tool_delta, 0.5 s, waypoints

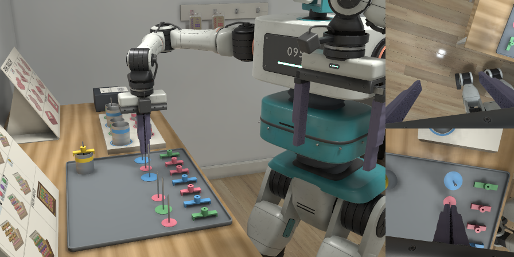R -141 482 1130, 0 100 0, 96 0 28, 2. L 243 295 682, 0 100 0, -65 0 76, 128. Base. Camera 1351, 0 35 94, 100 1 0

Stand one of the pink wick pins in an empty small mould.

R506500397500500500498 L500500500 B500500500
